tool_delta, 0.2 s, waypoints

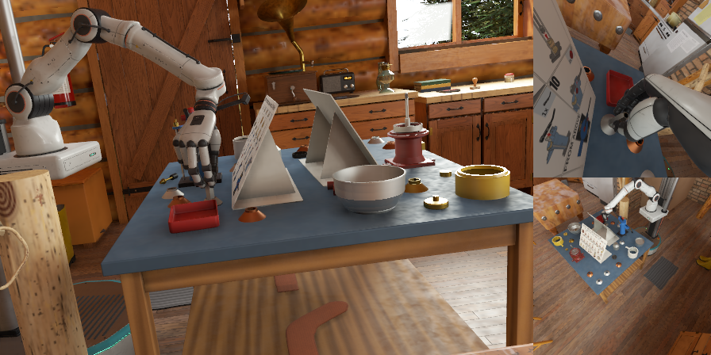R -191 294 1262, 0 100 0, -30 0 -95, 14, tips 22 49 176, 34 81 177, 9 88 178, -14 58 85, -30 58 76. Base. Camera 1097, -3 23 97, 99 11 0

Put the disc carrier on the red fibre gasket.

R500498483500500500486t500505499i500498499m500498499r499501497l500501497 B500500500
